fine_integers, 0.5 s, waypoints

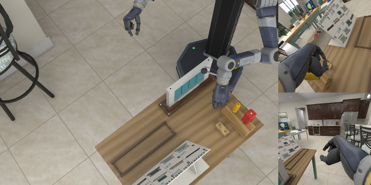R 500 -322 362, 63 46 -63, 78 -45 44, 9, tips 15 30 124, 15 64 125, 6 43 75, -10 40 66, -22 39 60. L 605 215 216, 15 -6 -99, -88 -46 -10, 0, tips 17 -35 106, 19 -54 108, 7 -44 67, -10 -42 59, -22 -41 53. Base. Camera 1286 308 1779, -32 -27 -91, -51 86 -8
50038,-32180,36201,-23001,-16369,-13462,910,1480,2976,12405,1527,6423,12507,646,4350,7458,-990,4029,6613,-2160,3903,5974,60535,21520,21564,-26524,16168,-2503,0,1713,-3542,10584,1879,-5428,10784,655,-4365,6689,-969,-4169,5932,-2183,-4056,5347,0,0,0

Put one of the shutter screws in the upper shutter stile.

50054,-32181,36189,-23007,-16368,-13460,907,1478,2961,12408,1510,6450,12509,641,4340,7456,-991,4029,6620,-2139,3905,5982,47691,12516,28275,-21256,22953,-1256,37,1739,-3870,10425,1893,-5174,10605,648,-4365,6678,-981,-4110,5998,-2163,-4058,5335,3,-3,-1
